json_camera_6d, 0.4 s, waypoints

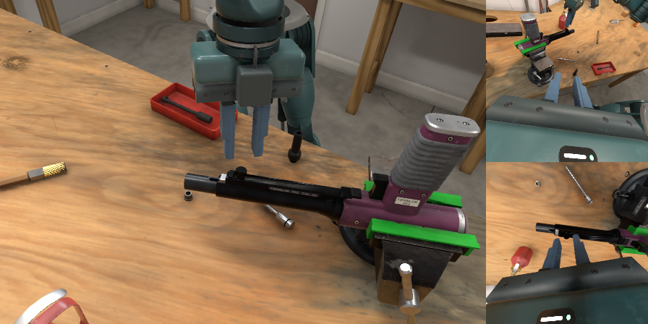R 0 -20 466, -4 79 61, 98 -9 18, 24. L 339 -256 562, -74 68 3, -54 -61 58, 24. Base. Camera 514, 6 -71 -70
{"right": {"position": [0.000, -0.020, 0.466], "rotation": [-0.202, -0.601, 0.774, 0.979, -0.094, 0.182], "gripper": 0.024}, "left": {"position": [0.339, -0.256, 0.562], "rotation": [-0.412, -0.414, -0.811, -0.536, -0.610, 0.584], "gripper": 0.024}, "base": [0.000, 0.000, 0.000]}

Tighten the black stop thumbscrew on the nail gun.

{"right": {"position": [-0.002, -0.001, 0.477], "rotation": [-0.283, -0.590, 0.756, 0.958, -0.130, 0.257], "gripper": 0.024}, "left": {"position": [0.339, -0.256, 0.562], "rotation": [-0.412, -0.414, -0.811, -0.536, -0.610, 0.584], "gripper": 0.024}, "base": [0.000, 0.000, 0.000]}
